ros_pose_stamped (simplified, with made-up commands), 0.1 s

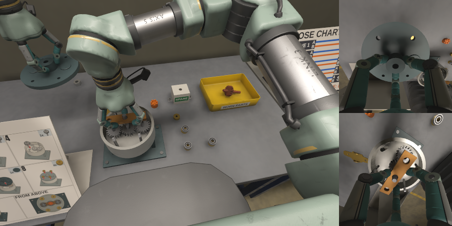R 405 63 179, 8 0 -100, -100 0 -8, 41, tips 0 -20 147, 27 18 146, -27 19 146. L 589 275 260, 0 0 -100, 50 -87 0, 33, tips 0 25 145, 22 -12 146, -21 -12 146. Camera 102 -11 568, 60 -11 -79, -18 -98 0
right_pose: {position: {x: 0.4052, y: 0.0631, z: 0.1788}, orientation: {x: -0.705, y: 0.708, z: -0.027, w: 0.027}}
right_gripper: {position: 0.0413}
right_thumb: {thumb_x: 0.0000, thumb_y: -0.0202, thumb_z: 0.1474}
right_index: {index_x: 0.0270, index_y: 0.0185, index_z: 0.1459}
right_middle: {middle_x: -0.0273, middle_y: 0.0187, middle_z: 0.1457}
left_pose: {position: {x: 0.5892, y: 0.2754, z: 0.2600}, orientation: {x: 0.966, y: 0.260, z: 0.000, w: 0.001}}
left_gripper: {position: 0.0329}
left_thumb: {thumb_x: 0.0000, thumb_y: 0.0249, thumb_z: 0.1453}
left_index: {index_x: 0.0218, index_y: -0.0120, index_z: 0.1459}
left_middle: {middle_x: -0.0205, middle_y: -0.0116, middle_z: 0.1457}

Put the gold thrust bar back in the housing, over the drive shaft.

right_pose: {position: {x: 0.4052, y: 0.0629, z: 0.1725}, orientation: {x: -0.705, y: 0.708, z: -0.028, w: 0.028}}
right_gripper: {position: 0.0258}
right_thumb: {thumb_x: 0.0000, thumb_y: -0.0062, thumb_z: 0.1411}
right_index: {index_x: 0.0292, index_y: 0.0107, index_z: 0.1452}
right_middle: {middle_x: -0.0296, middle_y: 0.0113, middle_z: 0.1452}
left_pose: {position: {x: 0.5888, y: 0.2751, z: 0.2626}, orientation: {x: 0.966, y: 0.260, z: 0.001, w: 0.000}}
left_gripper: {position: 0.0184}
left_thumb: {thumb_x: 0.0020, thumb_y: -0.0031, thumb_z: 0.1303}
left_index: {index_x: -0.0126, index_y: 0.0111, index_z: 0.1184}
left_middle: {middle_x: 0.0085, middle_y: 0.0042, middle_z: 0.1258}
